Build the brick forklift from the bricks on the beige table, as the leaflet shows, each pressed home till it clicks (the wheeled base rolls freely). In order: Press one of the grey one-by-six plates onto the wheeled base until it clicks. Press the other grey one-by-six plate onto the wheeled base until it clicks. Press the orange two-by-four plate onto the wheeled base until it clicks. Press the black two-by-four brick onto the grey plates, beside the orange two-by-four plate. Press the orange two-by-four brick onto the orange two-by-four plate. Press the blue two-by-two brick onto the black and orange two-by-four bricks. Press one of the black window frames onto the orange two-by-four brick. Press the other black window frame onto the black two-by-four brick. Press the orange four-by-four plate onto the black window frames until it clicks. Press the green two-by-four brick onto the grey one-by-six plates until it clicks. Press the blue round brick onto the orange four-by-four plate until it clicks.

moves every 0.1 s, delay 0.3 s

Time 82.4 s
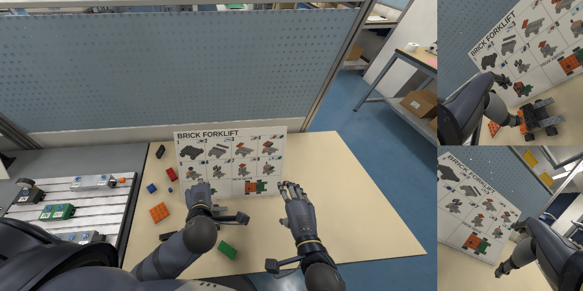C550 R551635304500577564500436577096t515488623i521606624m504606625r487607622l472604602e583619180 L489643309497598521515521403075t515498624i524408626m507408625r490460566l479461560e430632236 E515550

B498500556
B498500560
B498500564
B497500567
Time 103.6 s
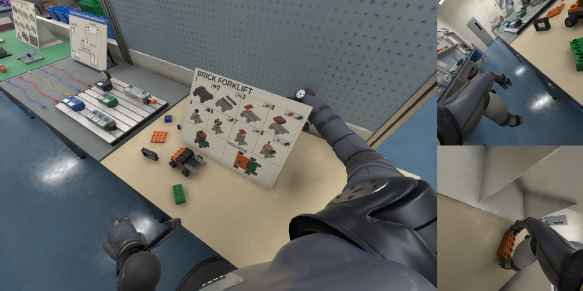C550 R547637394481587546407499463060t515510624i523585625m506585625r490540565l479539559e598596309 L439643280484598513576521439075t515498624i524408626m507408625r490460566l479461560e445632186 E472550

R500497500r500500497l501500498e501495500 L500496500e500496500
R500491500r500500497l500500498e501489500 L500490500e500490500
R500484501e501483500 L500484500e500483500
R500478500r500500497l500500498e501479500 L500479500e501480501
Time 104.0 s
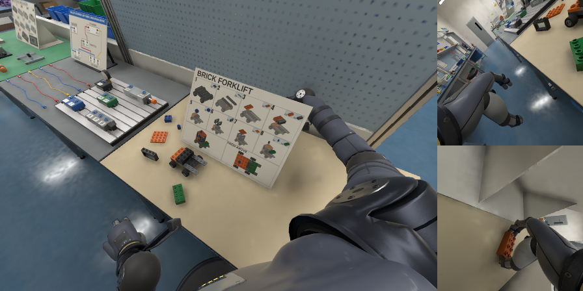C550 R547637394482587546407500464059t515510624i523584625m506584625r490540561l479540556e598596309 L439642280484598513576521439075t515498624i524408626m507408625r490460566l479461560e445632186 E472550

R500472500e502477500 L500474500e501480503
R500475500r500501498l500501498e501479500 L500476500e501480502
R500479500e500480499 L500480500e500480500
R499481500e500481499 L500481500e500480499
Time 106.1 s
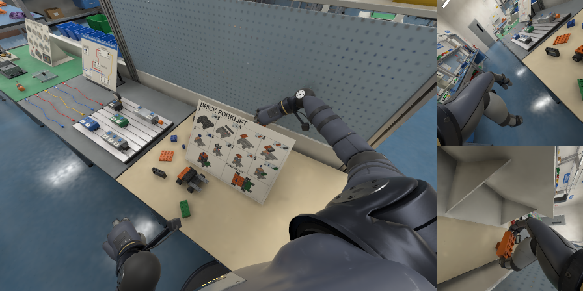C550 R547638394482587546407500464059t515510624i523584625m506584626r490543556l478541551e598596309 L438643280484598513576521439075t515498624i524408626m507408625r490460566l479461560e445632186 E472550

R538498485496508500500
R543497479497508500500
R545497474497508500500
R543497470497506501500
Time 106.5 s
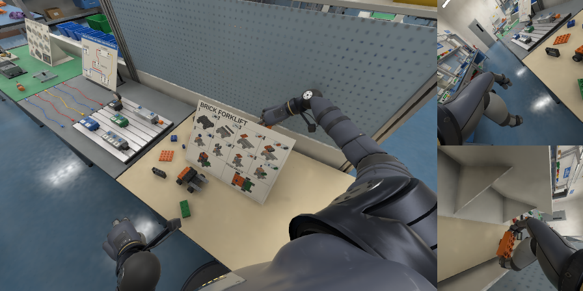C550 R560637389487588545404499473059t515510624i523584625m506584626r490543556l478541551e607592302 L438643280484598513576521439075t515498624i524408626m507408625r490460566l479461560e445632186 E472550

R540498466497504502500
R537500462498502502500
R534501458499499502500
R524502453500494504500
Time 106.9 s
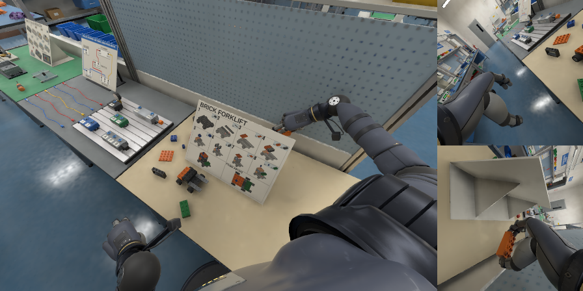C550 R579635376489590542402497482059t515510624i523584625m506584626r490543556l478541551e617589287 L438642280484598513576521439075t515498624i524408626m507408625r490460566l479461560e445632186 E472550

R513503448502489505500
R504504446503486506500e499509460
R498504446503485506500e498506462
R493505447503484506500e495506464
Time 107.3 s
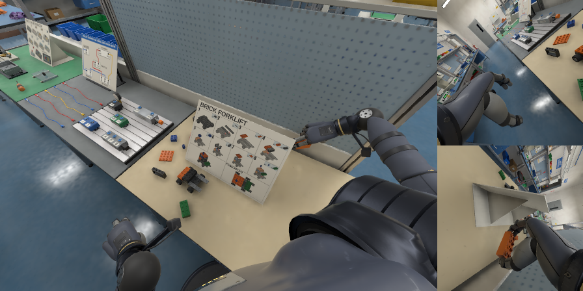C550 R589636356481588543404492474059t515510624i523584625m506584626r490543556l478541551e618594268 L438642280484598513576521439075t515498624i524408626m507408625r490460566l479461560e445632186 E472550

R488505447502484507500e493506466
R484506448502484507500e492505467
R480506451502485506500e492504468
R473506454502487505500e490503469
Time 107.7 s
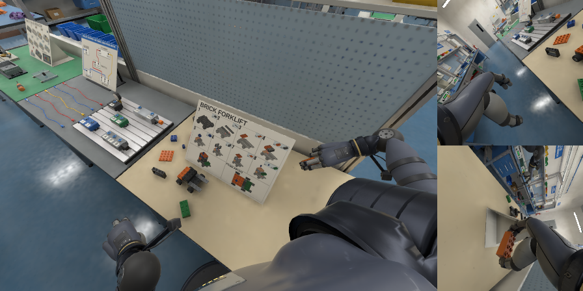C550 R586637333464584540413485453059t515510624i523584625m506584626r490543556l478541551e617597251 L438643280484598513576521439075t515498624i524408626m507408625r490460566l479461560e445632186 E472550

R466505459501490504500
R458505468500494502500 L500500500
R451505478500496500500
R447503488501498500500
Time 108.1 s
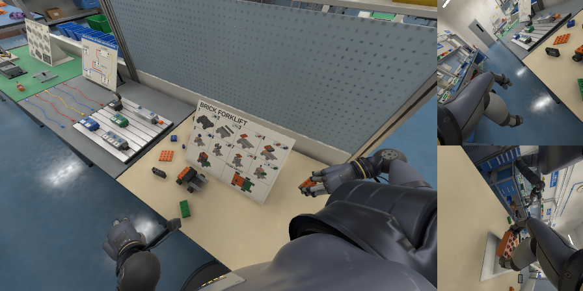C550 R575640313451580535425482437059t515510624i523584625m506584626r490543556l478541551e612598237 L438643280484598513576521439075t515498624i524408626m507408625r490460566l479461560e445632186 E472550

R446503494501499500500
R446503498501500500500
R446502502501500499500
R445502505501500499500
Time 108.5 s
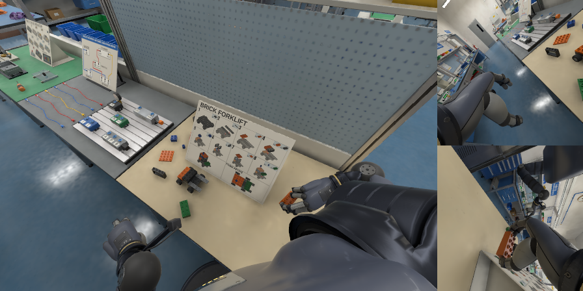C550 R555641306450580534427482434059t515510624i523584625m506584626r490543556l478541551e607603232 L439643280484598513576521439075t515498624i524408626m507408625r490460566l479461560e445632186 E472550

R446503508502500499500 L500500500
R447503511502500499500
R447503513502500499500
R448503517501500499500
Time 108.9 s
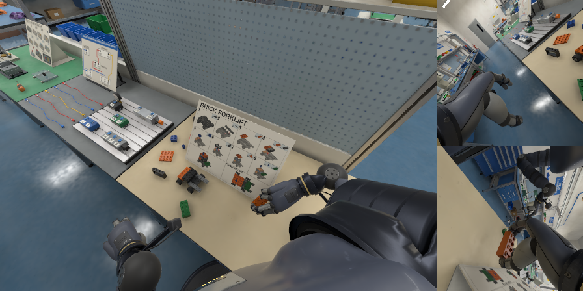C550 R529643308452580536426486434059t515510624i523584625m506584626r490543556l478541551e602611240 L439643280484598513576521439075t515498624i524408626m507408625r490460566l479461560e445632186 E472550

R449503521501500499500
R452503526502499498500e465524545
R454503530501497497500e461521548
R455503532500496496500e459515551
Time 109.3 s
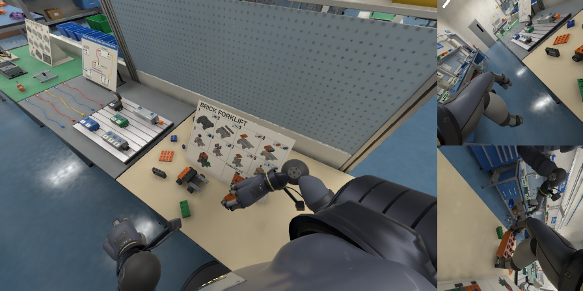C550 R509644314453580537426488434059t515510624i523584625m506584626r490543556l478541551e592621256 L439643280484598513576521439075t515498624i524408626m507408625r490460566l479461560e445632186 E472550

R456503533500495496500e458508551
R457503534500494496500e457503550
R458503535500494495500e456497548
R460504534500494495500e457493544
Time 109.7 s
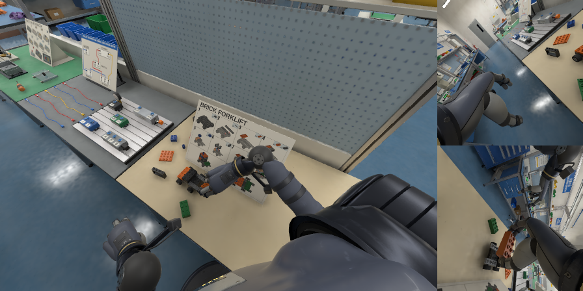C550 R489645327456582536429493430059t515510624i523584625m506584626r490543556l478541551e574628277 L439642280484598513576521439075t515498624i524408626m507408625r490460566l479461560e445631186 E472550

R464507532501493495500e460489538
R473512526501494497500
R482517519500495498500
R490518511500497499500
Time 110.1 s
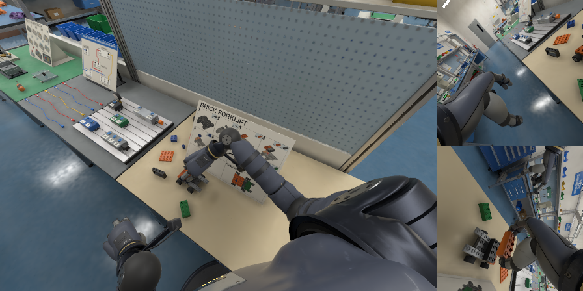C550 R471648341459586532436498423059t515510624i523584625m506584626r490543556l478541551e555625297 L439643280484598513576521439075t515498624i524408626m507408625r490460566l479461560e445631186 E472550

R494513506
R498508502501499500500
hold
R500500500500500500500
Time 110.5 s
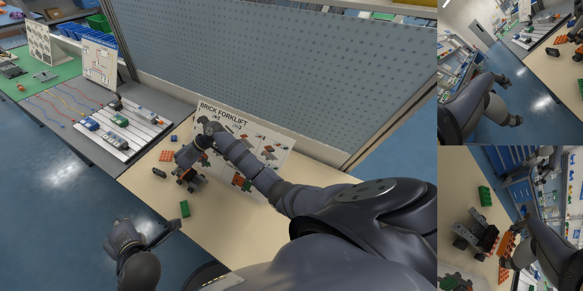C550 R463655349460587529441500419059t515510624i523584625m506584626r490543556l478541551e548623302 L439643280484598513576521439075t515498624i524408626m507408625r490460566l479461560e445631186 E472550

hold
hold
R502504499500500501500
R504509498500500502500
R504511498
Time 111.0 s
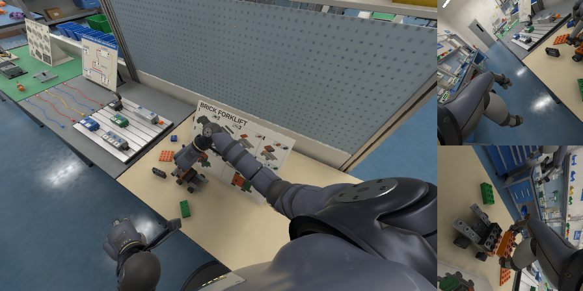C550 R463656349460587529442500419059t515510624i523584625m506584626r490543556l478541551e548623302 L439643280484598513576521439075t515498624i524408626m507408625r490460566l479461560e445631186 E472550

R502510499
R500507500
R500504499
R500502499
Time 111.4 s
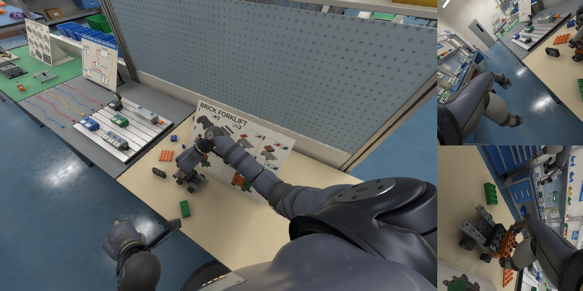C550 R464660349458586529441499419059t515510624i523584625m506584626r490543556l478541551e549624301 L439643280484598513576521439075t515498624i524408626m507408625r490460566l479461560e445631186 E472550

R500502500
R500502500
hold
hold
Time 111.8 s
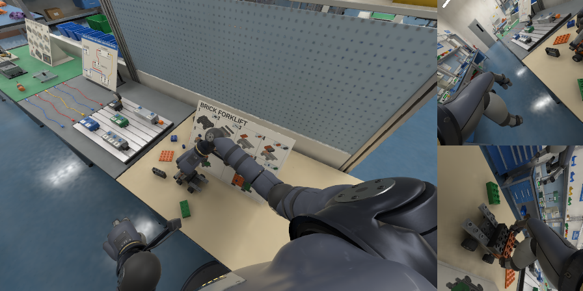C550 R464662349458586529442499419059t515510624i523584625m506584626r490543556l478541551e549624300 L439643280484598513576521439075t515498624i524408626m507408625r490460566l479461560e445631186 E472550

hold
hold
R501498500
R500496500
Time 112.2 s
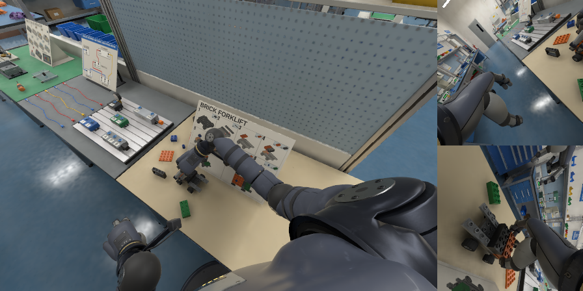C550 R464662349458586529442499419059t515510624i523584625m506584626r490543556l478541551e549624300 L439643280484598513576521439075t515498624i524408626m507408625r490460566l479461560e445631186 E472550

R500497500500499500500
hold
hold
R500501500
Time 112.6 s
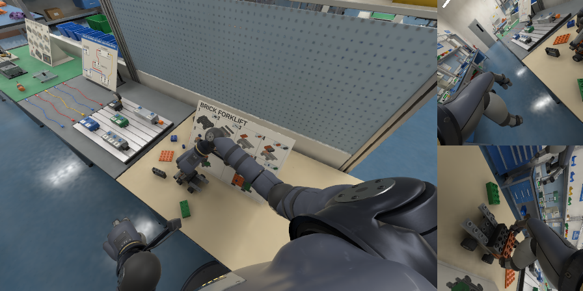C550 R464661348458586529442499418059t515510624i523584625m506584626r490543556l478541551e549624300 L439643280484598513576521439075t515498624i524408626m507408625r490460566l479461560e445632186 E472550

R500502500
R500503500
hold
hold
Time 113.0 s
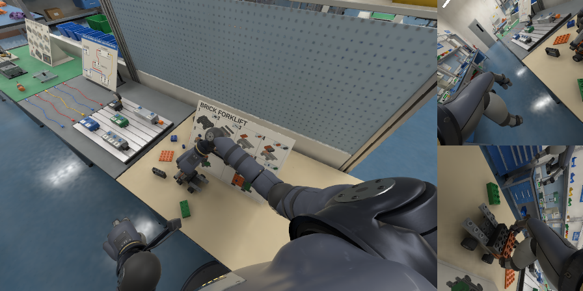C550 R464662348458586529442499418059t515510624i523584625m506584626r490543556l478541551e549624300 L439643280484598513576521439075t515498624i524408626m507408625r490460566l479461560e445632186 E472550

hold
hold
hold
R500502500t501521498i500490500m499490498r500500501
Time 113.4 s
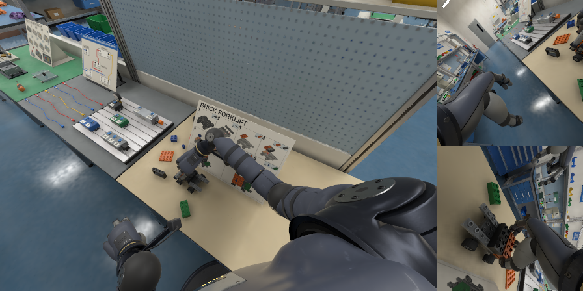C550 R464662348458586529442499418059t515510624i523584625m506584626r490543556l478541551e549624300 L439643280484598513576521439075t515498624i524408626m507408625r490460566l479461560e445631186 E472550

R500504500t502531494i500485498m499484496
R500504500t503533494i499484498
R500504500t502525496i500488499m500488497
R500503500t501508500i500496500m500496500
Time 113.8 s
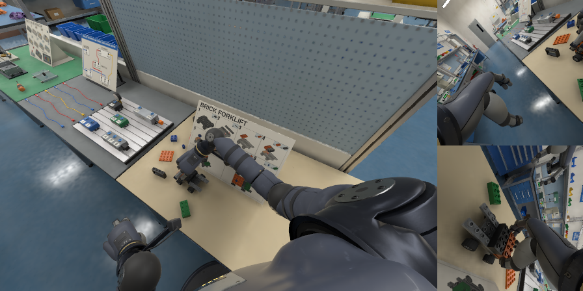C550 R464662349458586529442499418058t515511624i524584625m506584625r490543557l478541551e549624301 L439643280484598513576521439075t515498624i524408626m507408625r490460566l479461560e445632186 E472550

R500501500t500499500i500501500m500501500
R500500500t500498500i500503500m500503500
R500499500t500497500i500504500m500504500
Rt500496500i500504500m500504500
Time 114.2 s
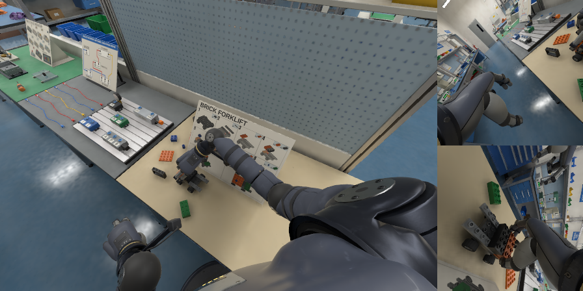C550 R464662349458586529442499418061t514509624i524585625m506585625r490543557l478541551e549624300 L439643280484598513576521439075t515498624i524408626m507408625r490460566l479461560e445631186 E472550

R500497500t501496500i500503500m500503500r500499502l500499501
R499493501497500495500r500497504l501498506
R498489502493500489500r500499503
R497487502491500486500r500500502l500499503
